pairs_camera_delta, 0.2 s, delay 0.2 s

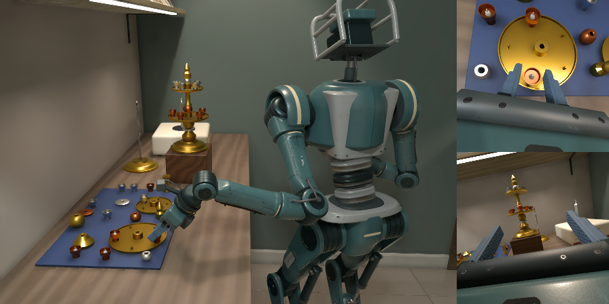R 227 -109 1508, -91 -41 4, 18 -31 93, 110. L -198 221 1046, -66 65 37, 21 -31 93, 38. Base. Camera 577, 0 -95 -31

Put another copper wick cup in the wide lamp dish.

R: position x=+0 y=+0 z=+0 | L: position x=-12 y=-40 z=+12 rotation rx=-0.7 ry=+1.2 rz=-0.4 | base forward=+0 left=+0 turn_left=+0.0
